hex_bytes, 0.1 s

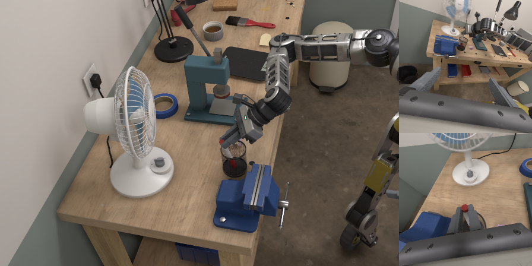R -34 1014 924, -76 64 -9, -12 0 99, 14. L 386 907 678, -71 45 55, 55 -13 82, 110. Camera 1147, -8 72 69, 99 11 0

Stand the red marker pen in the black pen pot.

7E97FD809800800800814800800800800800800000
